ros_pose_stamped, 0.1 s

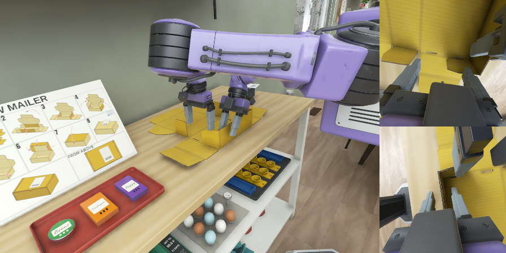R 434 107 53, -3 49 -87, 100 7 0, 38. L 517 160 84, -1 0 -100, -100 -7 1, 92. Base. Camera -9 668 423, 68 -59 -43, -69 -72 -10
right_pose: {position: {x: 0.4339, y: 0.1070, z: 0.0534}, orientation: {x: -0.662, y: -0.707, z: -0.173, w: 0.182}}
right_gripper: {position: 0.0376}
left_pose: {position: {x: 0.5173, y: 0.1603, z: 0.0839}, orientation: {x: 0.731, y: -0.683, z: -0.001, w: 0.003}}
left_gripper: {position: 0.0921}
base: {forward: 0.0000, left: 0.0000, turn_left: 0.000}

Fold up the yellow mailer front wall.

right_pose: {position: {x: 0.4328, y: 0.1128, z: 0.0352}, orientation: {x: -0.661, y: -0.707, z: -0.173, w: 0.183}}
left_pose: {position: {x: 0.5178, y: 0.1612, z: 0.0819}, orientation: {x: 0.731, y: -0.683, z: 0.001, w: 0.000}}
left_gripper: {position: 0.0919}
base: {forward: -0.0001, left: 0.0000, turn_left: 0.000}
